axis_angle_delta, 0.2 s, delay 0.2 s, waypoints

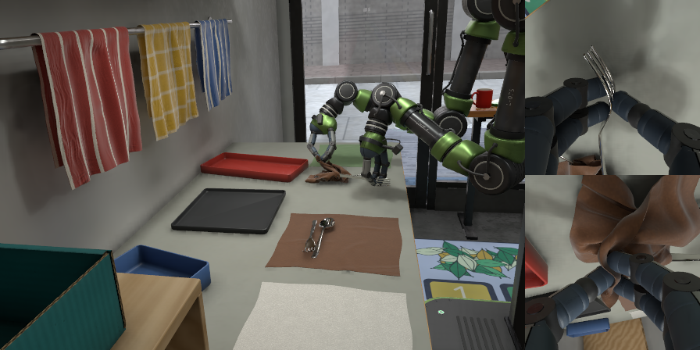R 557 -83 68, 0 62 -79, -99 13 11, 0, tips 0 -7 146, 12 5 147, -12 7 147. L 387 52 43, -4 -16 -99, 55 82 -16, 0, tips 0 7 144, 12 -9 147, -12 -8 147. Base. Camera 381 1334 515, 24 -91 -33, -97 -24 -6

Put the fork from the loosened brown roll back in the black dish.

right position: 0.1 -0.1 0.1; rotation: -0.87 -0.39 -0.29 0.4; thumb: 0.0 2.1 -1.2; index: 0.0 -1.8 -0.9; middle: 0.0 -1.8 -0.9
left position: -0.1 0.5 0.1; rotation: 0.24 0.70 0.67 0.1; gripper: 0.0; thumb: 0.0 -2.4 -1.4; index: 0.0 2.1 -1.0; middle: 0.0 2.1 -1.1
base: 0.0 0.0 0.0
